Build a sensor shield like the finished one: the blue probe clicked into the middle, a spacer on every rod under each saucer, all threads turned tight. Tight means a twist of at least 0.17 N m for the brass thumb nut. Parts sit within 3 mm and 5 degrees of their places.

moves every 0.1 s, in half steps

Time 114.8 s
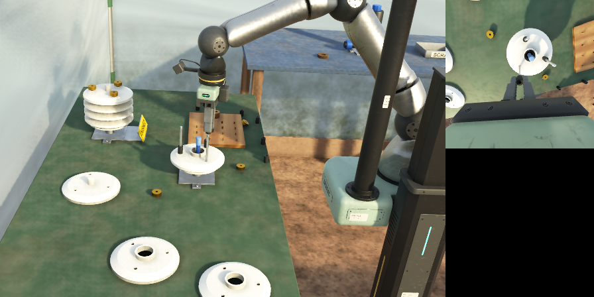C528 R503650561500600500522500598013e586569590

R498510501
R498512501
R499512498
R499510498
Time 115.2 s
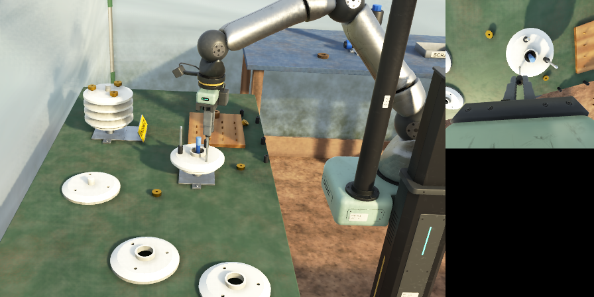C528 R503653561500600500522500598013e585570591

R500510500
R500508500
R500508500
R500500500
hold
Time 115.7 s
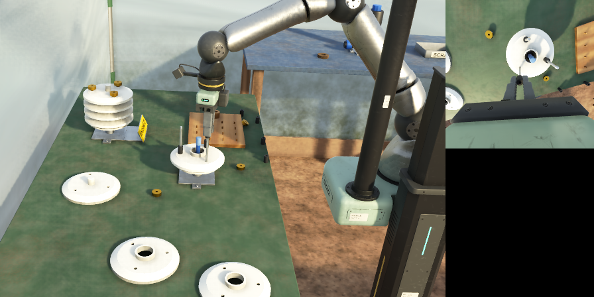C528 R503653561500600500522500598013e585570590

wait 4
R499502498
R499504498
hold
hold
R501504502
R502504503
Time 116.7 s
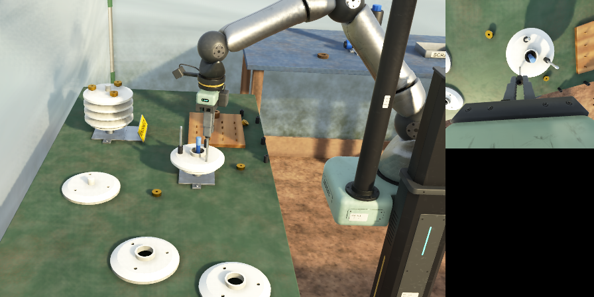C528 R503653561500600500522500598013e585570590

hold
hold
hold
R499500498
hold
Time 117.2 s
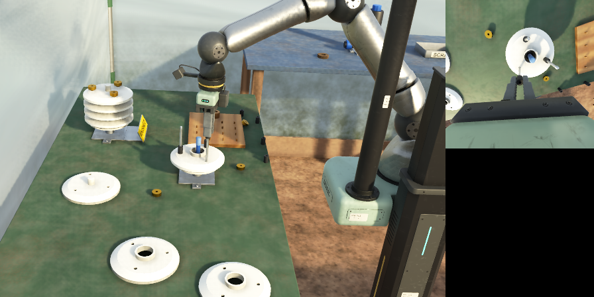C528 R503654561500600500522500598013e585570591

hold
hold
R500526500
R500552500
R500564500
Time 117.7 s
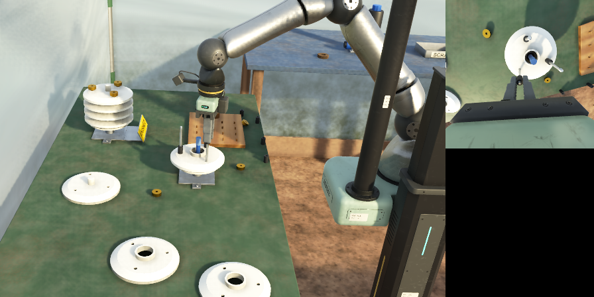C528 R503658561500600500522500598013e583572591

R500562500
R500554500
R500540500
R500522500
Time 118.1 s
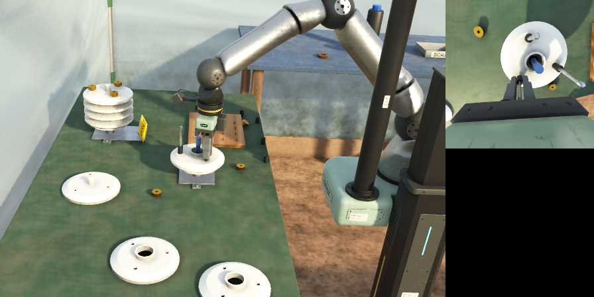C528 R503671561500600500522500598013e579575591

hold
hold
R500502500500500500513
hold
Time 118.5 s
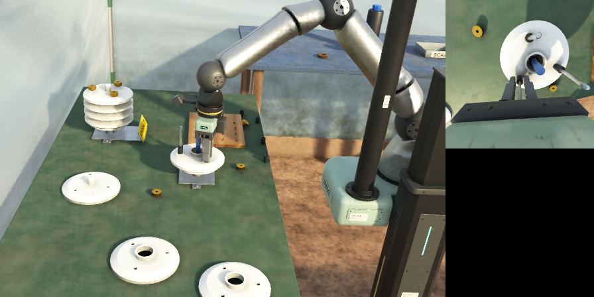C528 R503672561500600500521500598026e579575591

hold
hold
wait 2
Re496506514
Re492516535
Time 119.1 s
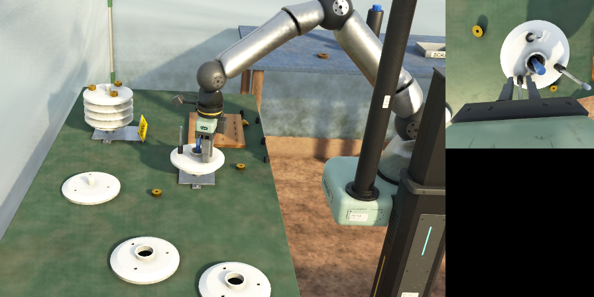C528 R503672561500600500521500598026e579576592

Re490526547
Re488530551
Re486534552
Re485540550
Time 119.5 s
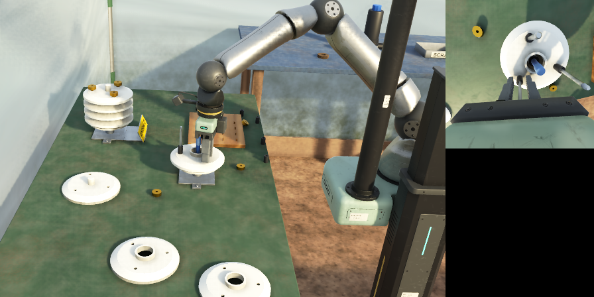C528 R503672561500600500521500598026e576582603

Re485544550
Re484548548
Re483554547
Re483560542
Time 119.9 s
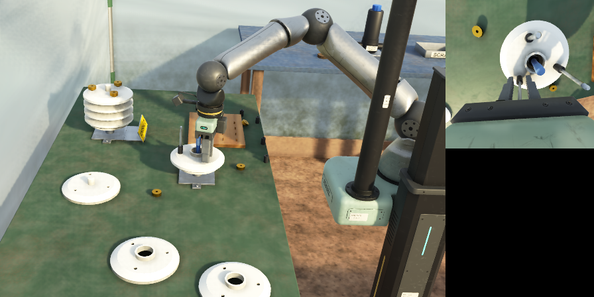C528 R503672561500600500521500598026e573592614

Re481564539
Re482566536
Re481570532
R500486500e488548519
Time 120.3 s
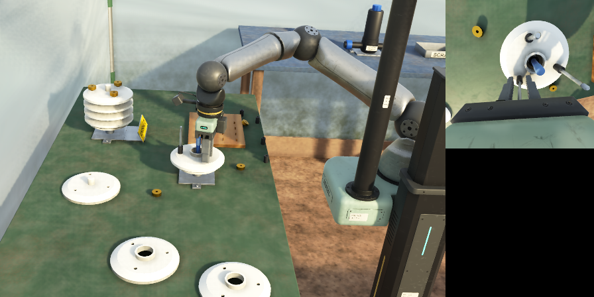C528 R503672561500600500522500598026e569607622

R500464500e498510504
R500436500e507476492
R500412500e510460485
R502400487500496500500e507456475
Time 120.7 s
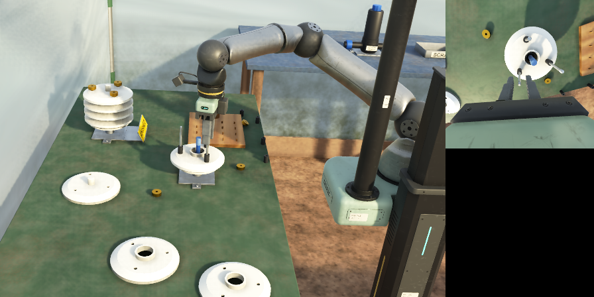C528 R503656561500600500521500598026e570604621

R505402469500490500500e503458466
R510434441501482502500e491472457
R515476410502474503500e480490449
R518510391500468504500e470504444
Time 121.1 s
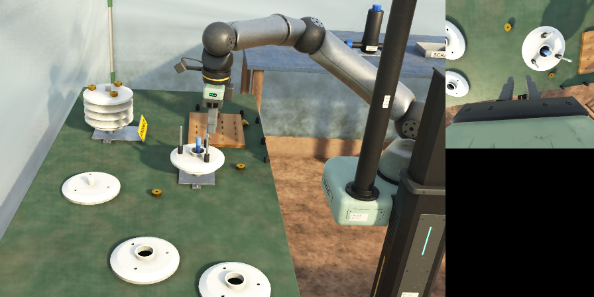C528 R505645545498600500505500600026e568598612

R518530386500464504500e467514443
R517540389500462504500e466520441
R519542388499460503500e467524438
R519540388498458504500e469524435
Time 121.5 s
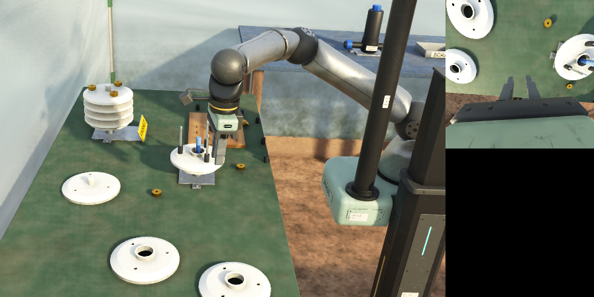C528 R509653520495600499476500597026e561602599

R517540389499458505500e473526433
R517540389497458506500e473530430
R519540388496458505500e476532426
R519538388498458504500e481532419
